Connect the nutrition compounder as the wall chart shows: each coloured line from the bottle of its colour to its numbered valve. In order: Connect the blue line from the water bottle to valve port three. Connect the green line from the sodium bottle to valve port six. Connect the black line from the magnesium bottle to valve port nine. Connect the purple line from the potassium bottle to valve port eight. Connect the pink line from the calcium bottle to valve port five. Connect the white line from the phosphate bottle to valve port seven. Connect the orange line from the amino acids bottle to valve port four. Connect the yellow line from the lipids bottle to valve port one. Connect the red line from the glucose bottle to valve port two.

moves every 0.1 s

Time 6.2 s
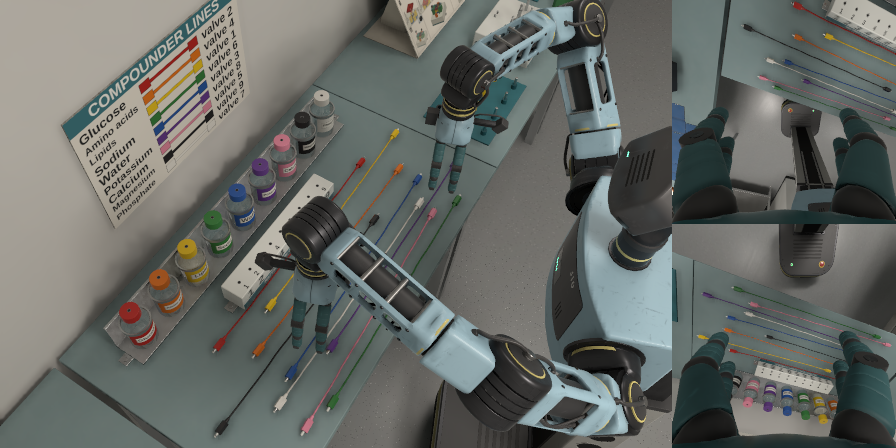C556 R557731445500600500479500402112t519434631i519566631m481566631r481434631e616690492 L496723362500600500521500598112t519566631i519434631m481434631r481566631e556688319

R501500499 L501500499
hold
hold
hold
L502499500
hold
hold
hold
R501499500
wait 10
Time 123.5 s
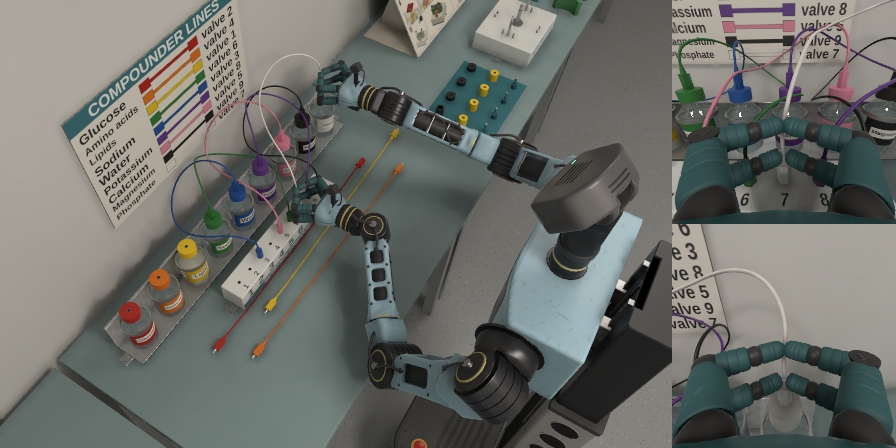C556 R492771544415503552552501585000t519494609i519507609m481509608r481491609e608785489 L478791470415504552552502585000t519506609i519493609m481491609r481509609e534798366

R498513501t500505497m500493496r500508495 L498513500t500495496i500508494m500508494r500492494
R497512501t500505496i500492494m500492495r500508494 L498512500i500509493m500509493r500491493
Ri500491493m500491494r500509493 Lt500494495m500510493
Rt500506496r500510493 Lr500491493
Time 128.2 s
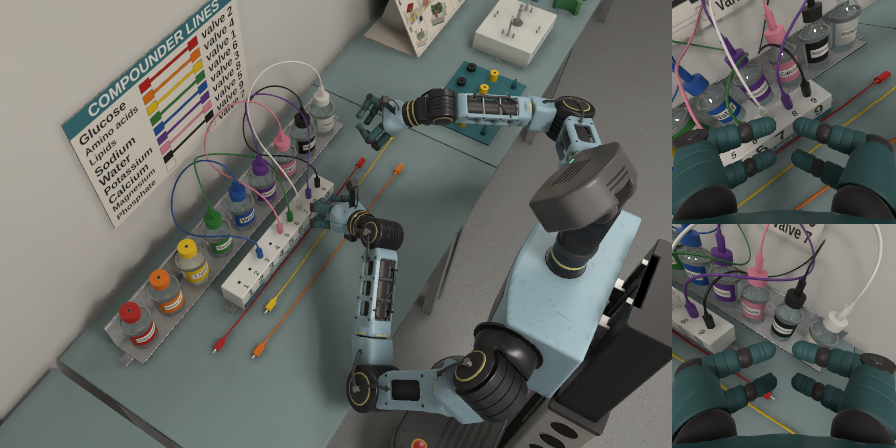C556 R517783513416551518503472596013t519485609i519515609m481515609r481485609e640764502 L497793461447551568585532542013t519515609i519485609m481485609r481515609e524796353

R518517485504485480500 L503511483481514495500e481486493
R520516487504485481500 L502510481481514495500
R521516488503485481500 L501509478481514495500
R522516491504485481500 L500509475481514495500
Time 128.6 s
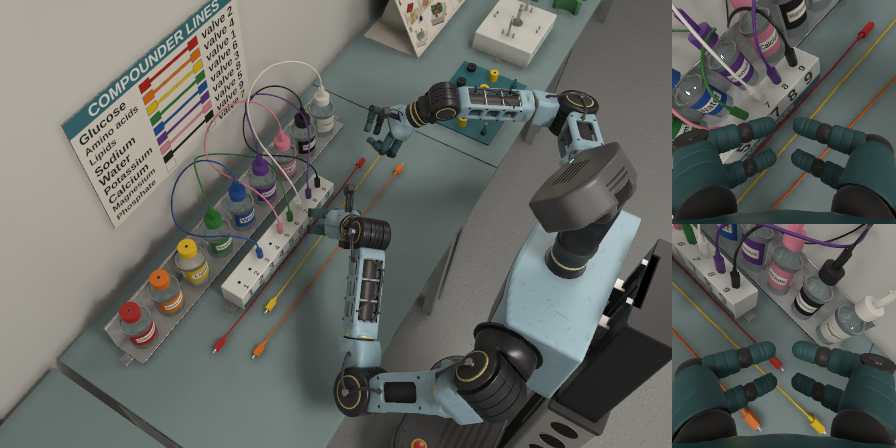C556 R525789509428569507480469593013t519485609i519515609m481515609r481485609e641761503 L498797454462569562592534519013t519515609i519485609m481485609r481515609e518791350

R523515493504485480500 L499508473481514495500
R525515495504486480500 L498508471481514495500
R526513496504486480500 L497507469481514495500
R527512498504486481500 L495506466481514495500
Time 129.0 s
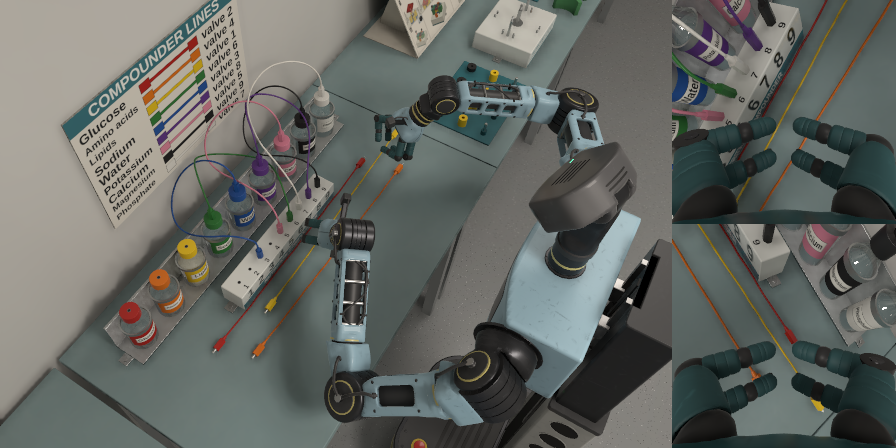C556 R533795507445583500457471586013t519485609i519515609m481515609r481485609e640759503 L498801444476583550595531495013t519515609i519485609m481485609r481515609e513787347

R527511500504486481500 L494505464481514495500
R528511502504486480500 L492505463481514495500
R529510504504485480500 L491504461480514496500
R529509506504485480500 L489504459480514496500
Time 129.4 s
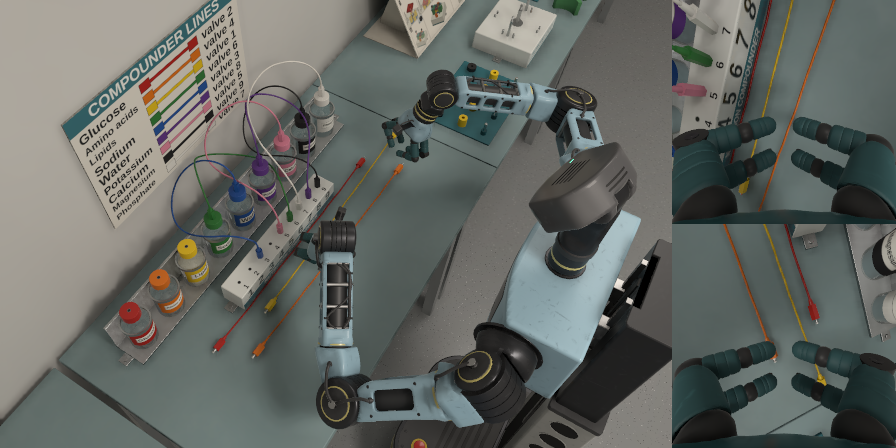C556 R542799508462592497440478577013t519485609i519515609m481515609r481485609e639759504 L496802433486592536594524475013t519515609i519485609m481485609r481515609e509783343

R529509508504486480500 L488503458480513496500e488483489
R529508510504486480500 L486504456481513495500e486477486
R529508512504486480500 L485504456481513495500e484472483
R527510513504487482500 L484506457482513496500e484469483
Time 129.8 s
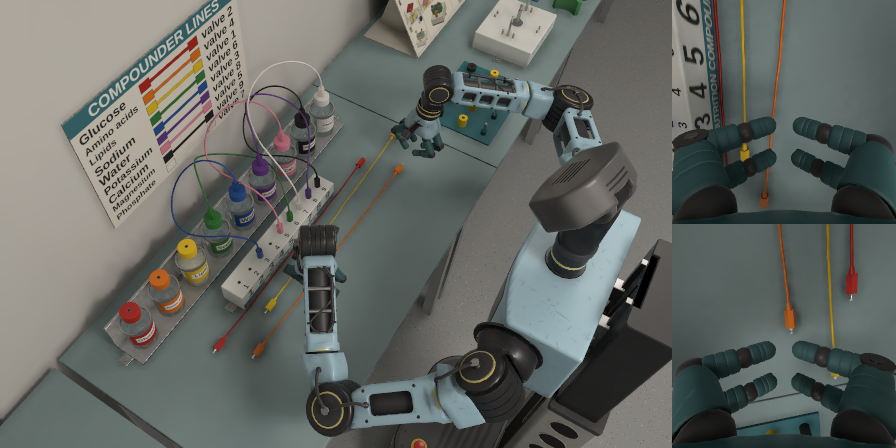C556 R553802512485599497424490564013t519485609i519515609m481515609r481485609e637758504 L492804418496599516589511455013t519515609i519485609m481485609r481515609e505776338

R523512512504488484500 L485508461483511496500e487471485
R515516509503492489500 L487512472489507497500e493482489
R507517506 L490515484494503499500e498494494
R502513503 L494512493e500500498
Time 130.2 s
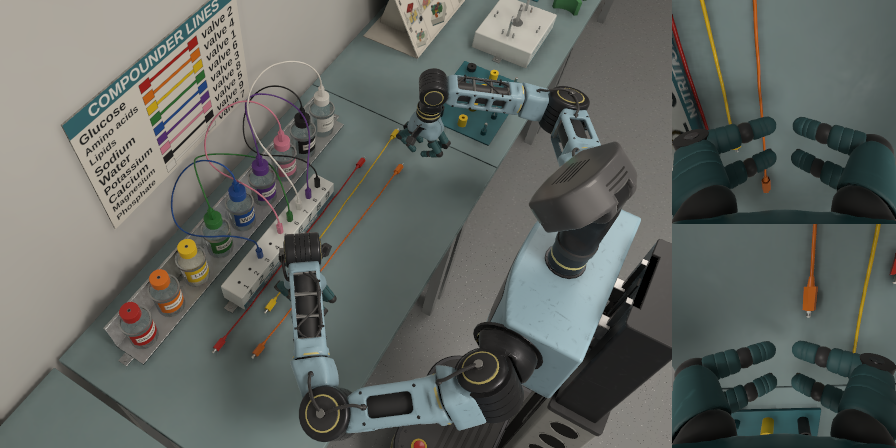C556 R559808516500600500417500555013t519485609i519515609m481515609r481485609e635759504 L487809407500600501584500445013t519515609i519485609m481485609r481515609e502769333

R501506501500500499500
L499501499500500500500
L500500499
hold
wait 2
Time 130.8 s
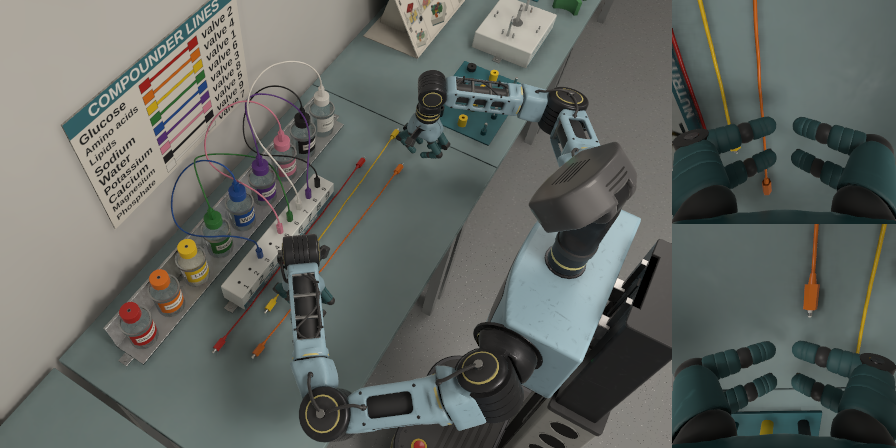C556 R559809516500600499417500555013t519485609i519515609m481515609r481485609e635760504 L487810407500600500584500445013t519515609i519485609m481485609r481515609e502769333

B501504500
B505515500
B511530499
B515541499
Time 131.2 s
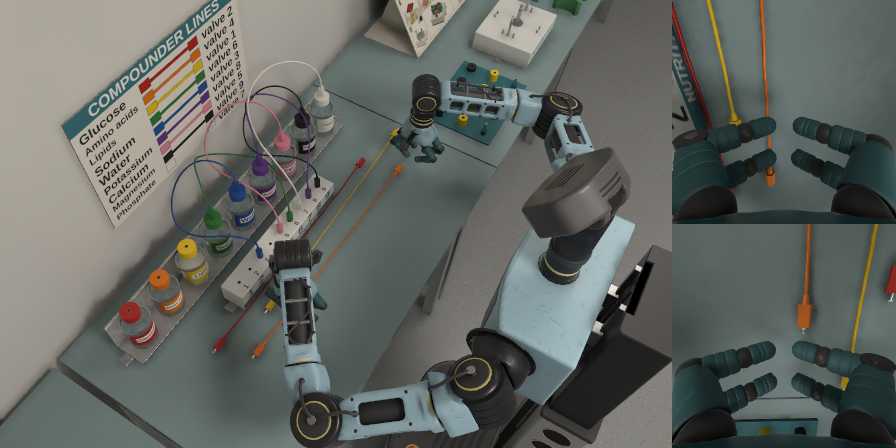C556 R553809511500600499417500555013t519485609i519515609m481515609r481485609e629760500 L480809402499600500584501445013t519515609i519485609m481485609r481515609e497769328

B516545499
B514541500
R504500501 B510529500
B505513500
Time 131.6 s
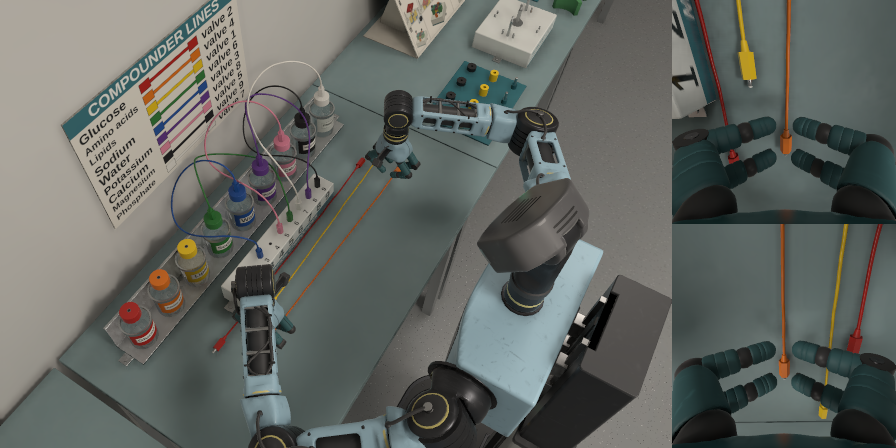C556 R538809499501600500417501555013t519485609i519515609m481515609r481485609e616759488 L466810390500600501584500445013t519515609i519485609m481485609r481515609e483769317

hold
hold
hold
hold
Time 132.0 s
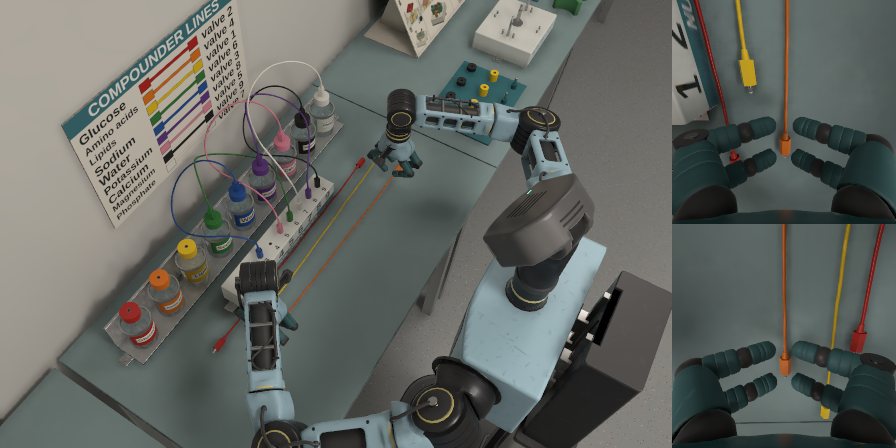C556 R540809501500600499417500555013t519485609i519515609m481515609r481485609e615760488 L467809391500600500584500445013t519515609i519485609m481485609r481515609e482769317

hold
hold
hold
hold
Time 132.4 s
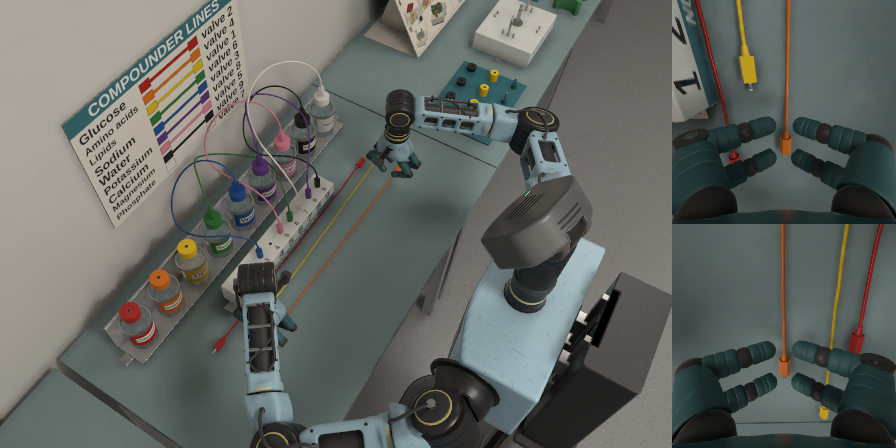C556 R540809500500600499417500555013t519485609i519515609m481515609r481485609e615760488 L467810391500600500584500445013t519515609i519485609m481485609r481515609e482769317

hold
hold
R500513499 L501513498
R500526499501499500500 L503525497500501500500
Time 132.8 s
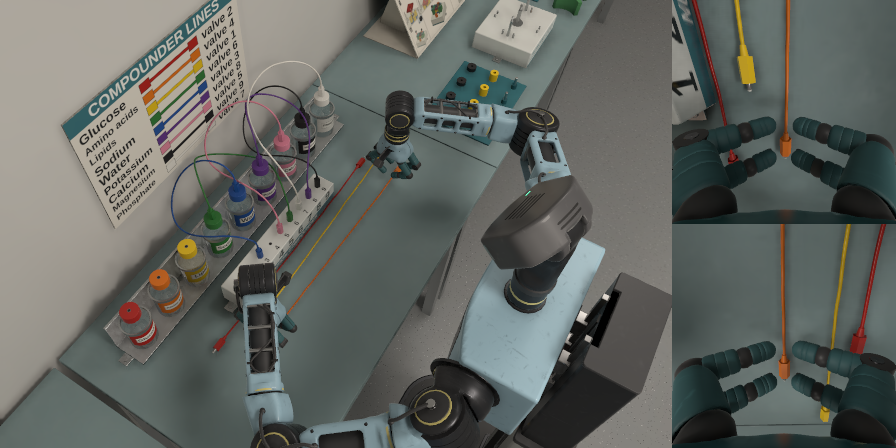C556 R540812500500600499417500555013t519485609i519515609m481515609r481485609e615760488 L467812391500600500584500445013t519515609i519485609m481485609r481515609e482770317

R501531499 L503530497
R501525499 L501525498
R501517499 L501518498
R501511499 L501511498
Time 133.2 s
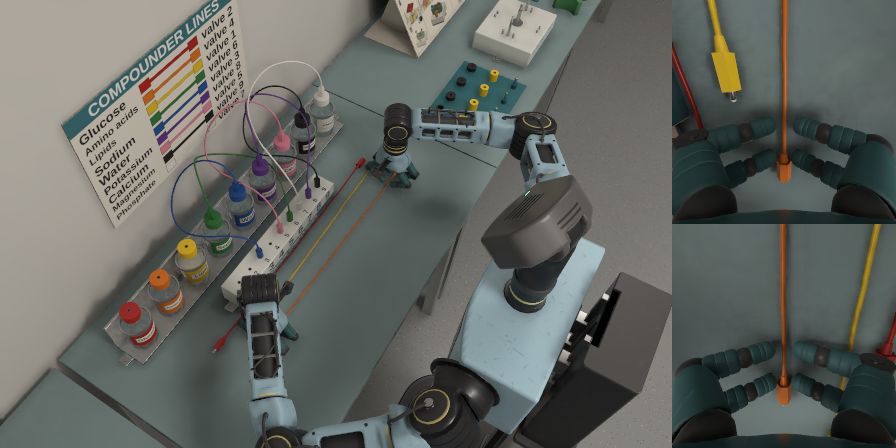C556 R540820501500600500416500555013t519485609i519515609m481515609r481485609e615762487 L467820391500600500583500444013t519515609i519485609m481485609r481515609e484773316

R501506499 L501506499
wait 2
Rm500500501
Rt500499501 Lr500500501
Rt500504501i500496501m500496501r500504501 Lt500495501i500504501m500505501r500496501
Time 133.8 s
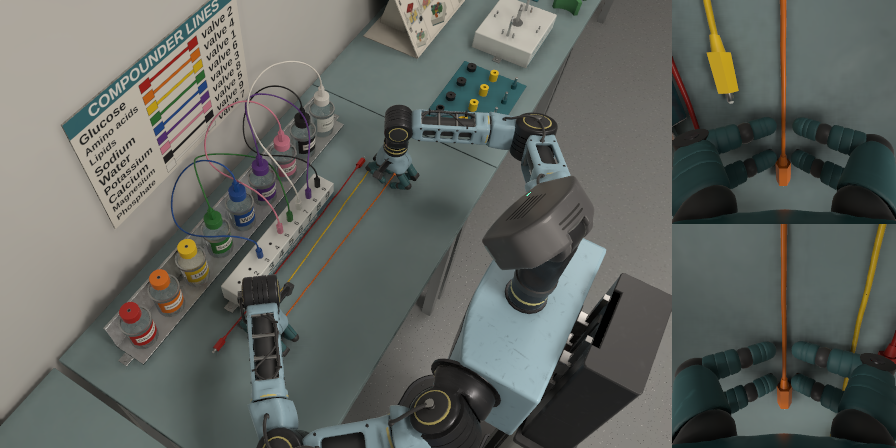C556 R540821501500600500416500555013t519486608i519515608m481515609r481486609e615763487 L467821390500600500583500444013t519515609i519486609m481485609r481515609e484773316

hold
R500502499t500504501i500496501m500495501r500505501 Li500505500r500496500
Rt500505500i500495500m500495500r500505500 Lt500495500i500505500m500505500r500495500
Rt500505500i500495500m500495500r500505500 Lt500495500i500505500m500505500
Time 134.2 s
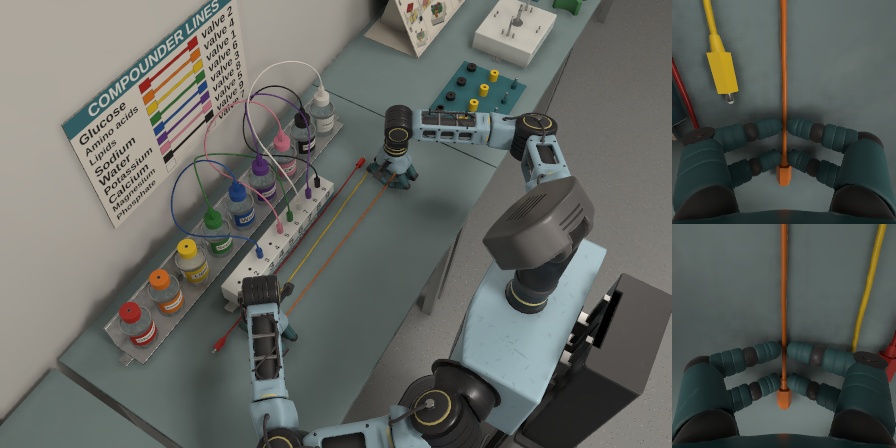C556 R540821500500600500416500555004t519490609i519511609m481510609r481490609e615763487 L467821390500600500583500444003t519510609i519490609m481490609r481511609e484774316

Rt500505500i500495500m500501500r500499500 Lt500495500i500505500m500499500r500501500
Rt500505500i500495500 Lt500495500i500505500r500501500
Rt500503500i500497500 Lt500499499i500501499m500501499r500499499
Rt500501498i500498498m500496498r500504498 Lt500498498i500503498m500505498r500496498
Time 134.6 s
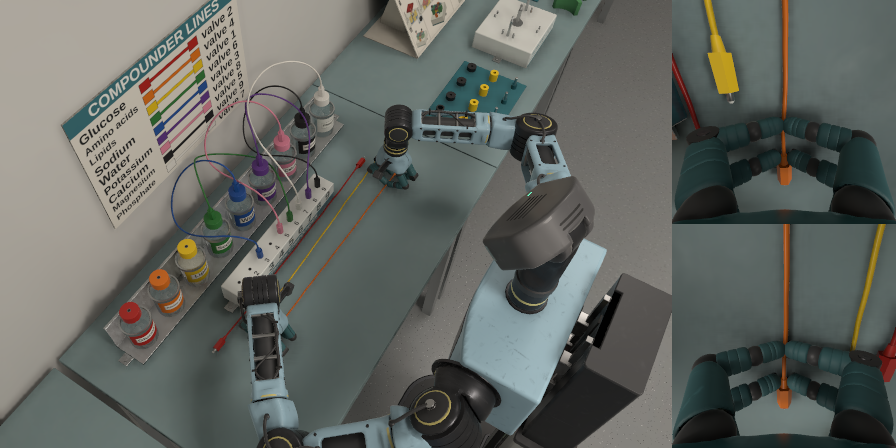C556 R540821500500600500416500555000t519494610i519508610m481511609r481489609e615763487 L467821391500600501583501444000t519506610i519492610m481490609r481511609e484773316

Rt500502498i500495497m500494497r500506497 L500503499i500505496m500506497r500494497
R500502499t500502498
R500499499i500496498 L501499499i500504498
R500495499 L501496499r500496498
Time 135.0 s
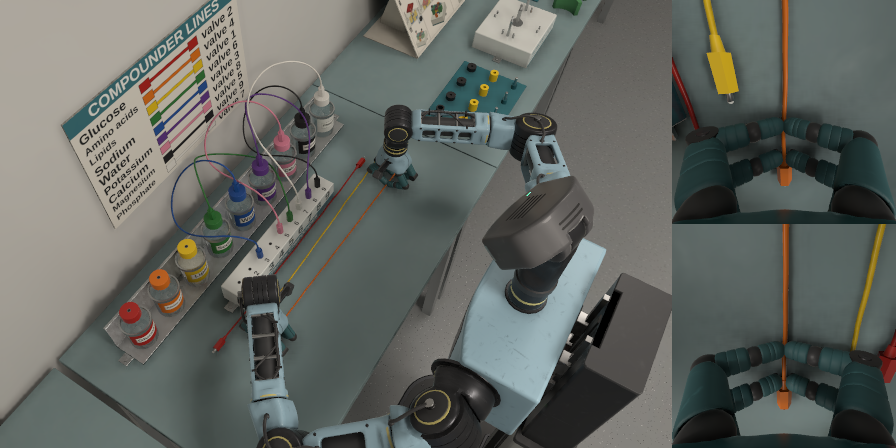C556 R540821500500600500416500555000t519494609i519508609m481509609r481491609e615763487 L467821391500600500583500444000t519506609i519492609m481491609r481509609e484774316

R500491498500500500500 L501491500
R500486498 L501487500m500504498
R500483497 L502483500t500498499i500503499m500503499r500497499
R500482497 L502482500
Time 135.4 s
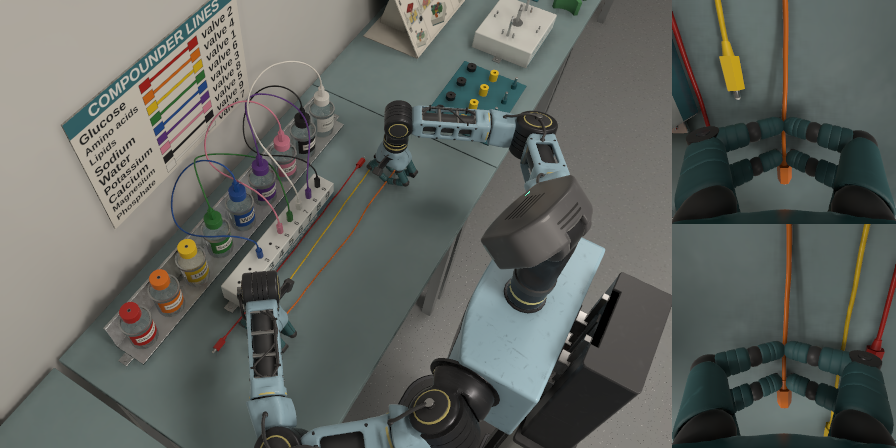C556 R539816500500600500416500555000t519493609i519508609m481509609r481491609e615762487 L468817391500600500583500444000t519507609i519492609m481491609r481510609e483772316

R500487498 L501487500
Li500503498r500497498
hold
R501499499
hold
R501498498t500503498i500495497m500495497r500506497 L501498499m500504497
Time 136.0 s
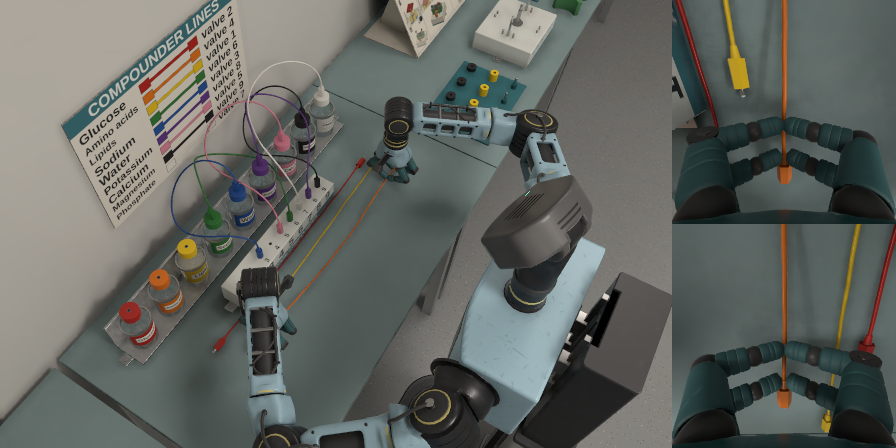C556 R539814500500600500416500555000t519493609i519508609m481509609r481491609e615761488 L468814391500600500583500444000t519507609i519492609m481491609r481510609e483771317

R503493497t500505496i500492494m500492494r500508494 L504493497t500497498i500504497m500505497r500496497
R504486494500501501500t500506495i500491493m500490493r500510493 L506486495501499500500i500505497r500495497
R502477491499504506500i500491493 L505477493505496501500
R498471489498508510500 L502471492510492502500m500505497
